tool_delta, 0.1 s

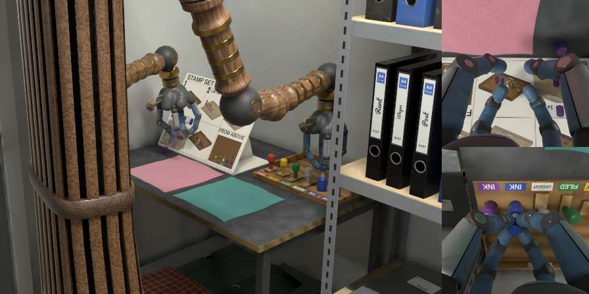R 327 733 1925, 0 100 0, 4 0 100, 13, tips 0 -16 179, 15 0 179, 0 17 179, -18 0 178. L -133 731 2242, 17 97 15, -98 17 5, 45, tips 0 32 179, 32 0 179, 0 -32 179, -32 0 179. Base. Camera 841, 0 33 94, 100 -1 0

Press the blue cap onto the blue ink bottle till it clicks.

R500500500500500500487t500517490i477501486m500475484r522498487 L467549510501498500501t500499500i500500500m500500500r500500500 B500500500
